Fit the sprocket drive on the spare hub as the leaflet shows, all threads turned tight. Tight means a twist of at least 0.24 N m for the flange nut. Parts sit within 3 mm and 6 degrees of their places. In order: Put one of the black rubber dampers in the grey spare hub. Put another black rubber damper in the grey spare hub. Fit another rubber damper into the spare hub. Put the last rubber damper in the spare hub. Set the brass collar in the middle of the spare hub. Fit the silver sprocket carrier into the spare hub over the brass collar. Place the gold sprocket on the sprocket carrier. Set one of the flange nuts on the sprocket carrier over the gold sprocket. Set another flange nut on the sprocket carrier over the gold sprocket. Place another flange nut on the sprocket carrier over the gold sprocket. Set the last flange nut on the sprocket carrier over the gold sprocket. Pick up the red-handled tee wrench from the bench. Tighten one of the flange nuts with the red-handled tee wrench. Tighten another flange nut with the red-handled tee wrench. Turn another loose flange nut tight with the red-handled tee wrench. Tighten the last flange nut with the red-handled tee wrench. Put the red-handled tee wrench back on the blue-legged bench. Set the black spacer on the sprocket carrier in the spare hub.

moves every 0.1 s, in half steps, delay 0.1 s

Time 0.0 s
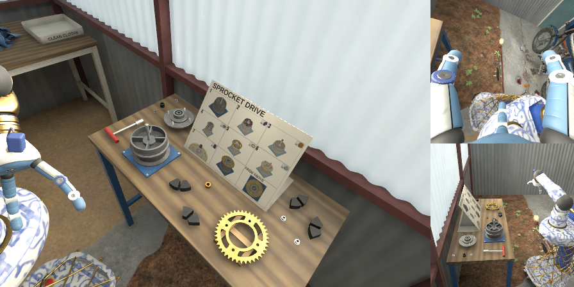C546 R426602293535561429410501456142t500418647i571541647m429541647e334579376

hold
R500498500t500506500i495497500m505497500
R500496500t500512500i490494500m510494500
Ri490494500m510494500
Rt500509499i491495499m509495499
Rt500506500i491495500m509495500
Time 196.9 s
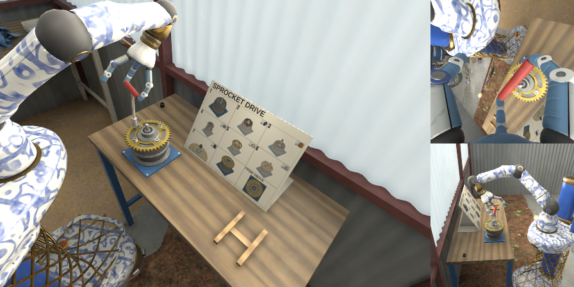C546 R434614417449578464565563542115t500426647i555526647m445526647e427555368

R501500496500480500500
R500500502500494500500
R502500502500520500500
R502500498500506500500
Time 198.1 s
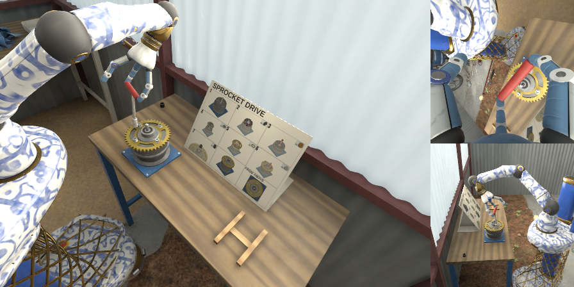C546 R434615416450578463565562543115t500426647i555526647m445526647e427555368

R500502500
R500506500
hold
hold
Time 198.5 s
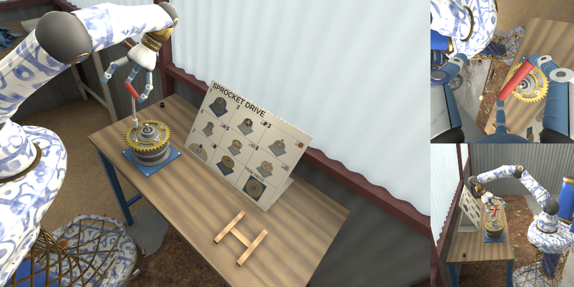C546 R434616416450578463565562543115t500426647i555526647m445526647e428556368

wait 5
Ri510506500m490506500
Ri512507499m488507499
Ri513507498m487507498
Ri511507498m489507498
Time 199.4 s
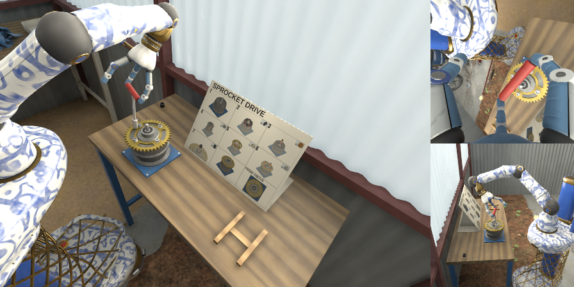C546 R434615416450578463565562543127t500426647i563532647m437532647e428556368

Ri502504500m498504500
Ri498503500m502503500
Ri495501501m505501501
hold
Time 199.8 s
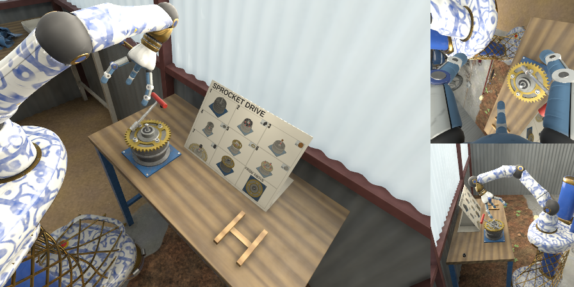C546 R434615416450578463565562543135t500426646i567537647m433537647e428556368

hold
Ri499500500m501500500
hold
hold
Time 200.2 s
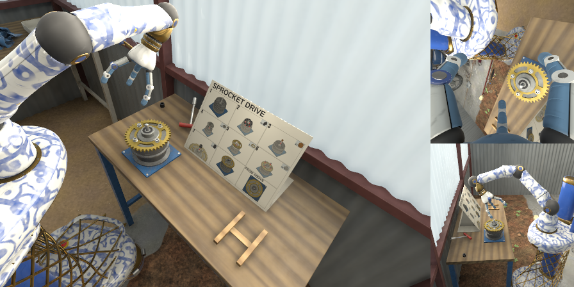C546 R434615416450578463565562543133t500426647i565537647m435537647e428556368

hold
hold
hold
R508518503513500482500
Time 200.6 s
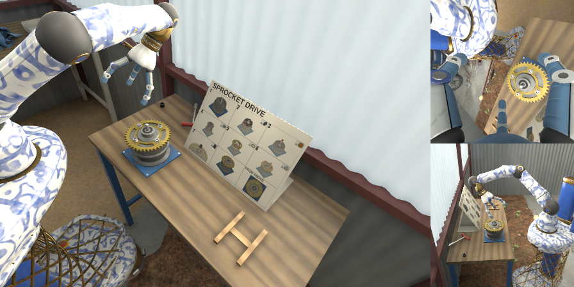C546 R434615416450578463565562543132t500426647i565537647m435537647e428556368

R515534508528500462500
R524524526538500449500
R531510549541502444500
R531502559539502445500
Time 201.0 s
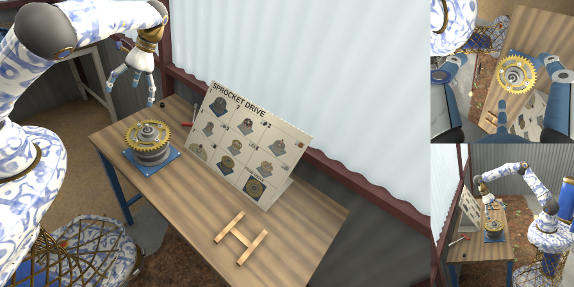C546 R439621421474595481578533553132t500426647i565537647m435537647e420546359

R530500557534500453500
R530498553522496473500
R536498552510492489500
R548500542502490498500
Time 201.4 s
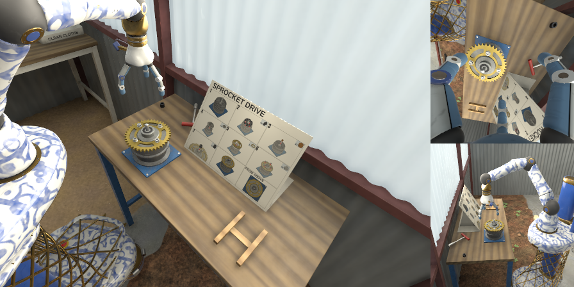C546 R446621433500600500582500557133t500426647i565537647m435537647e418543360

R553502524500492500500
R553500500500492500500
R547500481502490498500
R536500463502490498500
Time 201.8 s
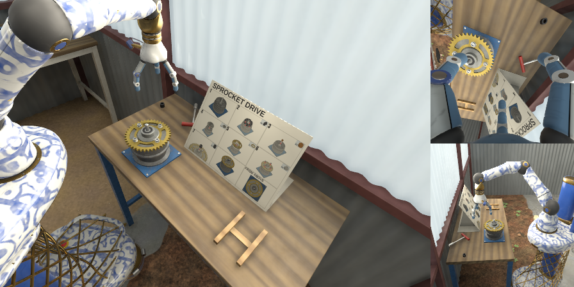C546 R457622437500600500578500563133t500426647i565537647m435537647e423549363

R521500453500490498500
R500500447500490498500
R480500448500492500500
R458498459500492500500
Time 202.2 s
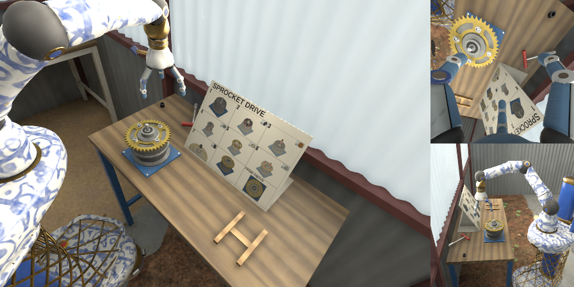C546 R459622427501600501573499568133t500426647i565537647m435537647e420547354

R445498473498490500500
R438498494498490502500
R439500515500490502500
R448500536500490502500
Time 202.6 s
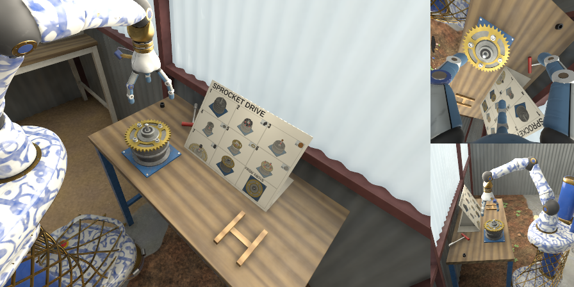C546 R448622423501600500568499573133t500426647i565537647m435537647e415542350

R458500550500492502500
R478500561500492500500
R498500562500490500500
R520500556500490500500
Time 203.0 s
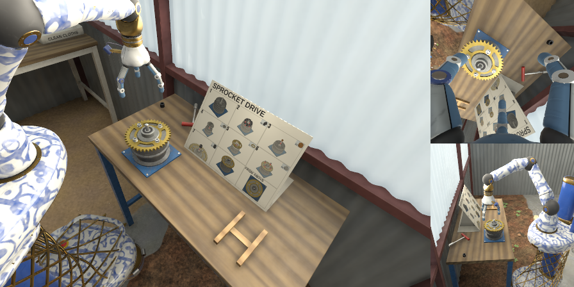C546 R441622433501600500563499578133t500426647i565537647m435537647e417543359

R538502544500490500500
R549500526502490500500
R554500506502490500500
R549500483500492498500
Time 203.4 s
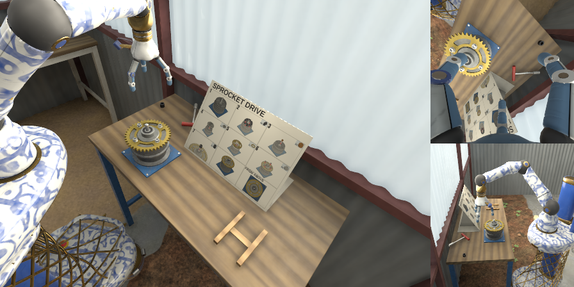C546 R449622441500600500557500582133t500426647i565537647m435537647e423549365

R539500468500492498500
R523500453500490498500
R507500444500490500500
R482498445500490500500
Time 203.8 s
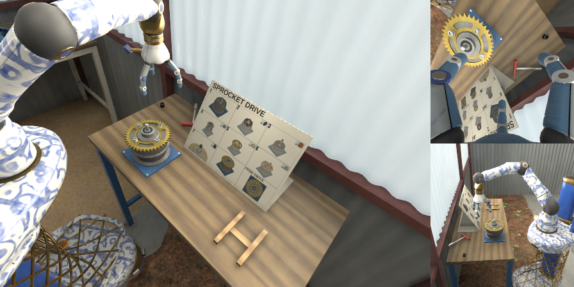C546 R456622434500600500551499586133t500426647i565537647m435537647e423549358

R463498454500490500500
R448500470500492500500
R439500489500492500500
R438500509500490502500
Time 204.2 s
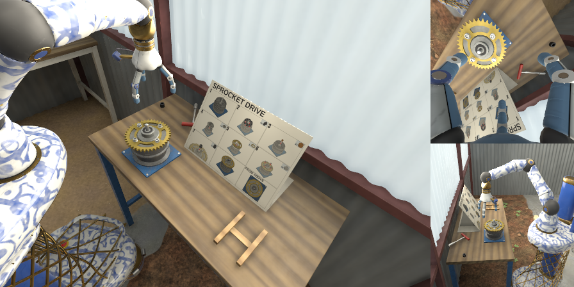C546 R448622425501600501545499589133t500426647i565537647m435537647e417544350

R441498527500490502500
R456500546500490502500
R471500556500490500500
R493500560500492500500
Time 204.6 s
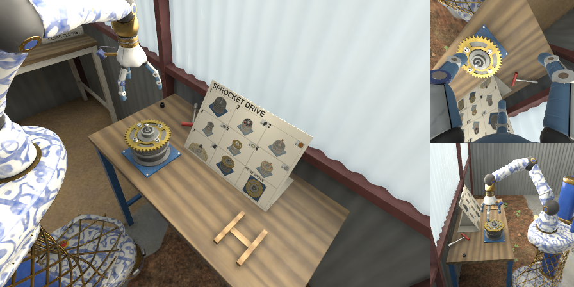C546 R437622432500600501538499592133t500426647i565537647m435537647e417543356

R511500558500492500500
R531502545500490500500
R546502529500490500500
R551500510502490500500
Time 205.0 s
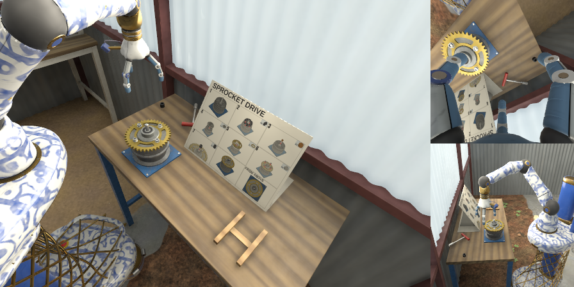C546 R441622443500600500532500595133t500426647i565537647m435537647e422549365

R550500490500490500500
R541498468500492498500
R529500454500492498500
R509498445500490498500
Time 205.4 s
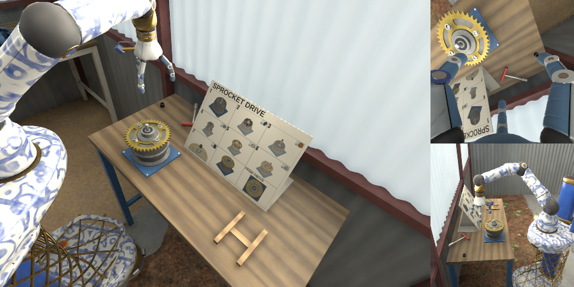C546 R450622440500600500526500597133t500426647i565537647m435537647e424551361

R488500444500490500500
R467500450500490500500
R453500462500490500500
R440498481500492500500
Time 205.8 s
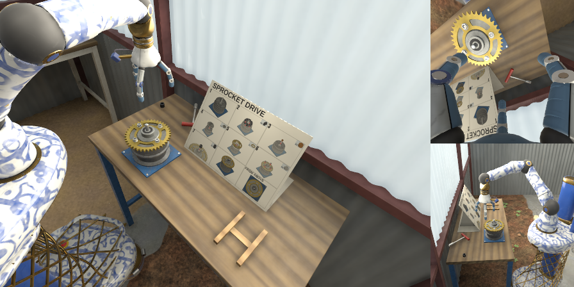C546 R447622429501600501518499598133t500426647i565537647m435537647e420547351

R435498500500492502500
R440500521500490502500
R449500539500490502500
R466500551498490502500
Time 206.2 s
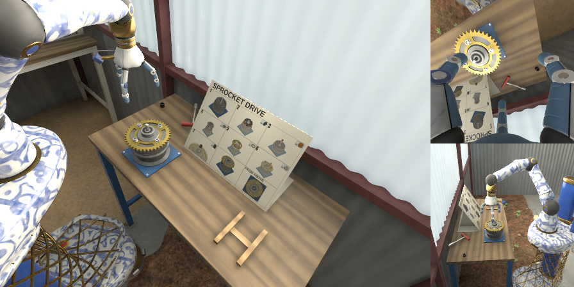C546 R434622430501600501512499599133t500426647i565537647m435537647e417543352

R485500558500490500500
R507500558500490500500
R523500548500492500500
R520502527
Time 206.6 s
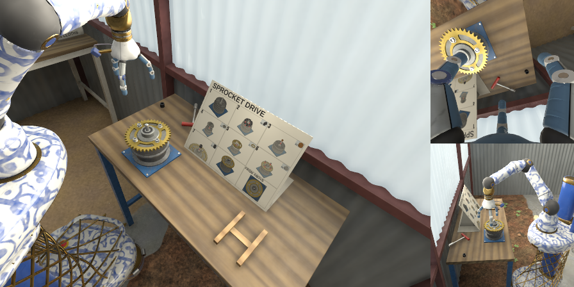C546 R432622442500600500505500600133t500426647i565537647m435537647e421547363

hold
R500498500
hold
R504500501500498500500
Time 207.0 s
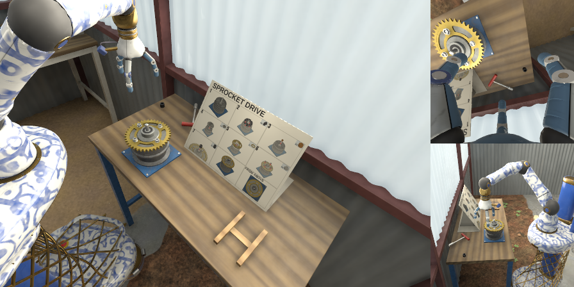C546 R434622444500600500503500600133t500426647i565537647m435537647e421547364

R524500504500496500500
R544500505500492500500
R550500492500490500500
R544500474502490500500
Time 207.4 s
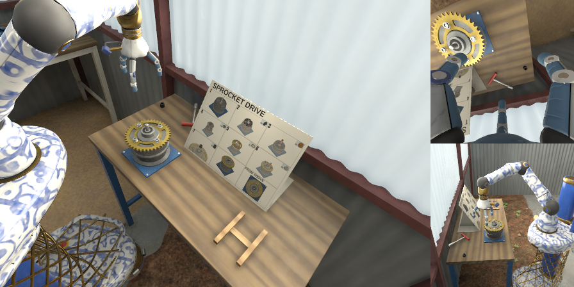C546 R440622445500600500499500600133t500426647i565537647m435537647e424550365

R531500456502492500500
R516500446500492498500
R493500440498490498500
R472498443500490500500
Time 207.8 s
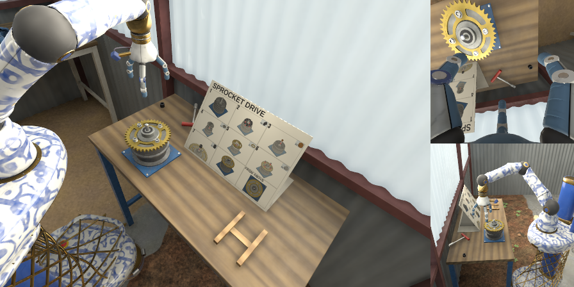C546 R445622435500600501493499600133t500426647i565537647m435537647e423549355

R454498456500490502500
R441500473498490500500
R436500494498492500500e486488488
R437500513500492502500e493492505
